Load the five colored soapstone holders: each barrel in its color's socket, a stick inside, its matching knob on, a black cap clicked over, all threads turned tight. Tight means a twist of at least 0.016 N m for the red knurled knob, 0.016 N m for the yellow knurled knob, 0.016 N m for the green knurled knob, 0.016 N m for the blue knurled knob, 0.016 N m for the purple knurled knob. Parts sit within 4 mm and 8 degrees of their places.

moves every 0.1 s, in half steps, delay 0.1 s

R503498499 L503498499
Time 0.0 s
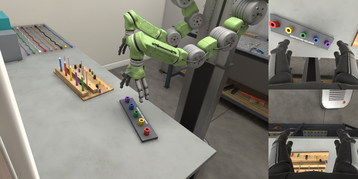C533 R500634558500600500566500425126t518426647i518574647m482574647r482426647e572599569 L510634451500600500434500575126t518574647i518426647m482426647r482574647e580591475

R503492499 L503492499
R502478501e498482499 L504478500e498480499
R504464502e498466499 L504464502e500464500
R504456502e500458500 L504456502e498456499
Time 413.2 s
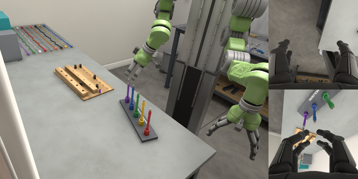C533 R505614459460590514468500405019t518482647i518517646m482518646r482482646e543578526 L595625370500600501423500564126t518574647i518426647m482426647r482574647e613580444

B466457518
B462453520
B461450520
B461449520
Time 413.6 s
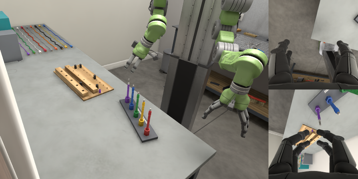C533 R503613479459591511473500404019t518482647i518517646m482518646r482482646e538578546 L598623395500600500420500560126t518574647i518426647m482426647r482574647e612580468

B462450521
B464454520
B466458518
B471464515
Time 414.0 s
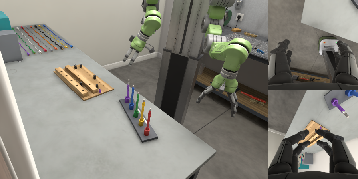C533 R500614500459591509479500402019t518482647i518517646m482518646r482482646e530578568 L599623422500600500417500555126t518574647i518426647m482426647r482574647e609580495

B477471512
B484479508
B491489505
hold
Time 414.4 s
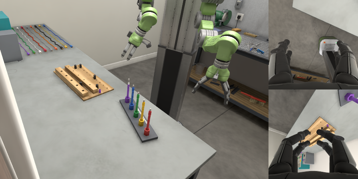C533 R497613514458591506483499401019t518482647i518517646m482518646r482482646e525578583 L599623440500600499415500552126t518574647i518426647m482426647r482574647e607580513

hold
hold
hold
hold
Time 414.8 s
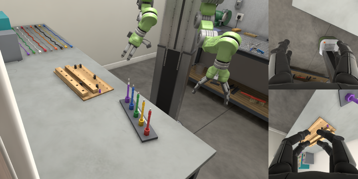C533 R497614513458591507483500401019t518482647i518517646m482518646r482482646e525578583 L600624439500600500414500552126t518574647i518426647m482426647r482574647e607580514

hold
hold
hold
hold
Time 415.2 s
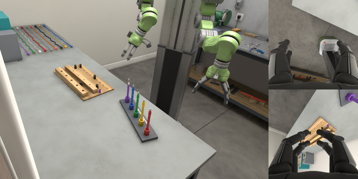C533 R497613514458591507483500401019t518482647i518517646m482518646r482482646e525578584 L600623440500600500414500552126t518574647i518426647m482426647r482574647e607580514

hold
R493506496501498501500t500499500i500502500m500501500r500499500
R483512492500494503500
R466526484500488506500
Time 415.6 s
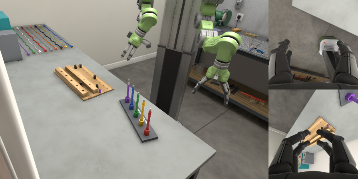C533 R497614513458590507484500401019t518482647i518517646m482518646r482482646e525578583 L600624439500600500414500552126t518574647i518426647m482426647r482574647e607580514

R450536474500482508500
R440546464500478511500
R433552460499476513500
R431554459499476513500
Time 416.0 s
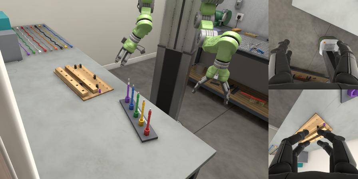C533 R487622507452588502496501400022t518481647i518519646m482519646r482482646e524585580 L600623440500600500414500552126t518574647i518426647m482426647r482574647e607580514

R431552459497476511500
R434552461497474511500
R437554464496476513500
R444556468496480510500
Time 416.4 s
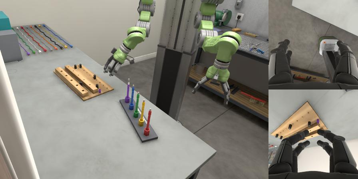C533 R471634497445583493514501401022t518481647i518519646m482519646r482482646e521592576 L600624439500600500414500552126t518574647i518426647m482426647r482574647e607580514

R453556474496482507500
R467554482496486507500
R480550489497490506500
R490538496
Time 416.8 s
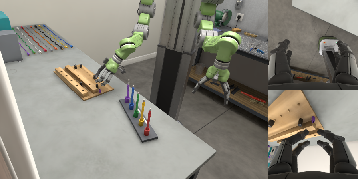C533 R461646490441580485526500403022t518481647i518519646m482519646r482482646e519596574 L600624439500600500414500552126t518574647i518426647m482426647r482574647e607580514

R496522501
R500510503
hold
hold
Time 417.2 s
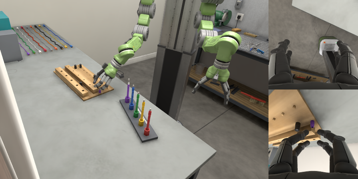C533 R459652490441579483528500404022t518481647i518519646m482519646r482482646e519597574 L600624439500600500414500552126t518574647i518426647m482426647r482574647e607580514

hold
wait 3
R497510506
R496520507
R499522504
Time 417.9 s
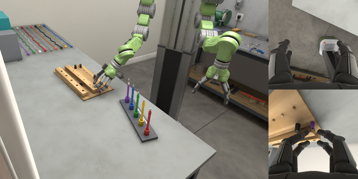C533 R459653490441579483528500404022t518481647i518519646m482519646r482482646e519597574 L600624439500600500414500552126t518574647i518426647m482426647r482574647e607580514

R499516501t500503500i500498500m500498500r500502500
R499510501t500505500i500496500m500495500r500504500
R500506503t500505500
R501502501t500505500i500496500m500495500r500504500
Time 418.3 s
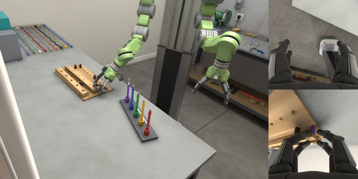C533 R459657490441579483528500404016t518484647i518517646m482516647r482484646e519598574 L600624439500600500414500552126t518574647i518426647m482426647r482574647e607580514

Rt500505500i500496500m500495500r500504500
Rt500505500i500496500m500495500r500504500
Rt500506500i500495500m500495500r500504500
Rt500500499i500501500m500495500r500504500
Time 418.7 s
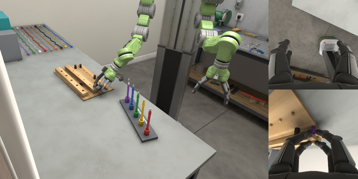C533 R459657490441579483528500404009t518489647i518514647m482511647r482487646e519598574 L600624440500600500414500552126t518574647i518426647m482426647r482574647e607580514

Rm500495500r500504500
Ri500500499m500495500r500505500
Rr500505500
Rt500501500i500497499m500498499r500501499
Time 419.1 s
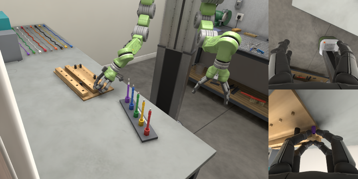C533 R459657490441579483528500404010t518488646i518515647m482506647r482492647e519598574 L600624439500600500414500552126t518574647i518426647m482426647r482574647e607580514

R500498503t500505498i500492497m500493496r500506496
Rt500504499i500494498m500495497r500504497
Rm500495498
Ri500496499
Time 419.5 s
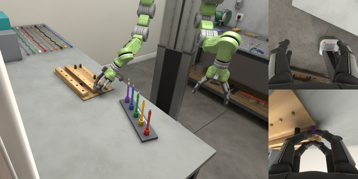C533 R459657490441579483528500404008t518489646i518513646m482505646r482492646e519598574 L600624439500600500414500552126t518574647i518426647m482426647r482574647e607580514

hold
R500488503e500490500 Le499502499
R500474503
R501454501
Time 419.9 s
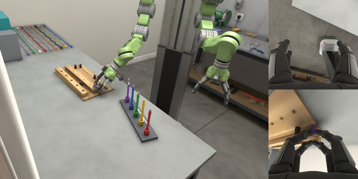C533 R459655490441579483528500404008t518489646i518513646m482505646r482492646e519597574 L600623439500600500414500552126t518574647i518426647m482426647r482574647e607580514

R503436500
R515426493500496500500t500504498i500494498m500494497r500506498
R534424485500494500500t500505498i500493498m500493497r500507498
R551430477500492500500i500492497m500492496r500508497
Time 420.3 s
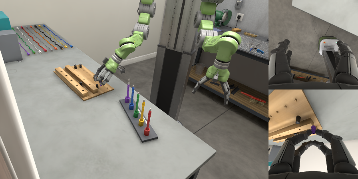C533 R461643489441579482529500404008t518489646i518513646m482505646r482492646e519595575 L600624439500600500414500552126t518574647i518426647m482426647r482574647e607580514

R563436469500488500500t500506498i500491497m500491496r500509497
R573440465500486500500r500509496
R577444463500486500500
R576446462500486500500t500507497i500491497m500490496r500509496
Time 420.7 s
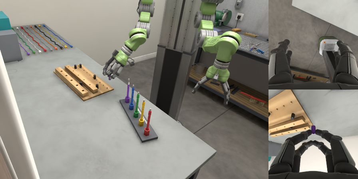C533 R476628481443579476539500408006t518490646i518513646m482505646r482493646e522592572 L600624439500600500414500552126t518574647i518426647m482426647r482574647e607580514

R576448462500486500500
R572452466500486500500
R566458469500486500500
R552472475500490497500
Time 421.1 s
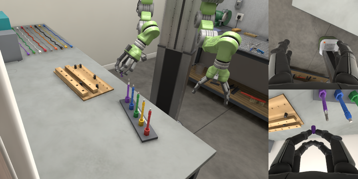C533 R491618474445578471547500412006t518490646i518513646m482505646r482493646e525588567 L600624439500600500414500552126t518574647i518426647m482426647r482574647e607580514

R539486482500492497500
R522498491
R508510500500498500500
R501508501
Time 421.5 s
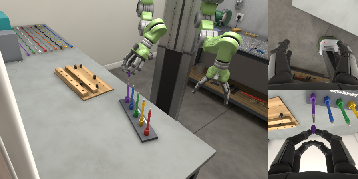C533 R500615469447579468552500415006t518490646i518513646m482505646r482493646e527586563 L600624439500600500414500552126t518574647i518426647m482426647r482574647e607580514

R500502503
hold
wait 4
R499500501
R499504501
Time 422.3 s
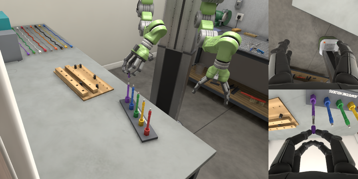C533 R500616469448579468553500415006t518490646i518513646m482505646r482493646e527586563 L600624439500600500414500552126t518574647i518426647m482426647r482574647e607580514

R499508501
R500510503
R500510503
R500508503
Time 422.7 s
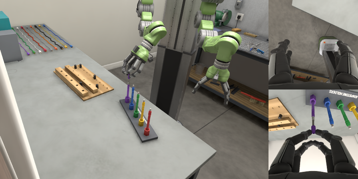C533 R500617468448579468553500415006t518490646i518513647m482505646r482493646e527587563 L600624439500600500414500552126t518574647i518426647m482426647r482574647e607580514

R500508503
R499510504
R499510504
R500508503
